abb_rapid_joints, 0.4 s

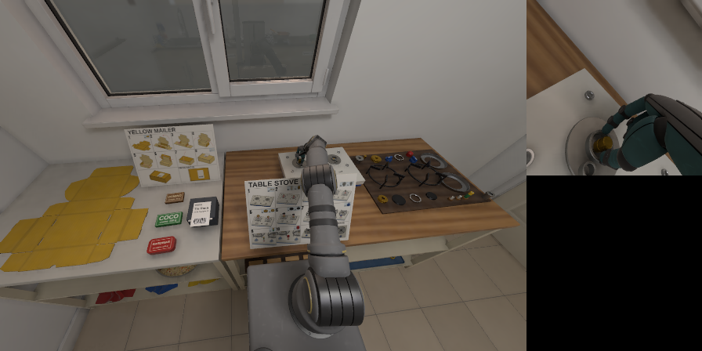R joints 5 67 -22 51 50 34 -45, 694 -119 89, 0 0 -100, 100 5 0, 8, tips 6 24 105, 21 52 105, 5 38 58. Torso joints 583. Base. Head -6 49. Camera 18 151 753, 66 -7 -75, -10 -100 0
MoveAbsJ [4.7,67.2,-21.8,50.6,50.0,34.3,-44.5], vmax, fine, tool0;
g_MoveTo 8.2;
Set_thumb [5.7,24.1,104.7];
Set_index [20.7,52.1,105.4];
Set_middle [5.3,37.7,58.0];
Set_torso [583.4];
Set_base [0.0,0.0,0.0];
Set_head [-5.7,48.8];

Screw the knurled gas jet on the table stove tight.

g_MoveTo 0.0;
Set_thumb [11.4,40.0,102.6];
Set_index [18.4,36.2,101.8];
Set_middle [5.3,37.6,57.2];
Set_base [0.0,0.2,0.0];
